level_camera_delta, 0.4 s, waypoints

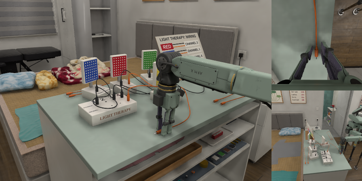R 103 412 688, -4 100 -3, 58 0 -82, 27. Base. Camera 1272, 0 36 93, 100 -1 0

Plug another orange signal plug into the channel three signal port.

R500500500500500500473 B500500500
